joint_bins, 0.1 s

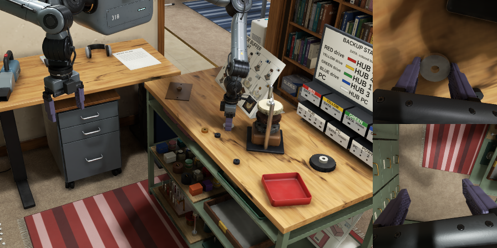R joints 16 110 -20 130 -75 12 125, 300 -463 394, 0 0 -100, 0 100 0, 94. L joints 67 46 -124 87 -39 -14 -16, 376 324 13, 0 -1 -100, 56 -83 0, 51. Torso joints 673. Base. Camera 1325 -1101 1099, -54 64 -54, 75 66 3

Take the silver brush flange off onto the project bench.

128 128 128 128 128 128 128 255 128 128 128 128 128 128 128 187 128 128 128 128
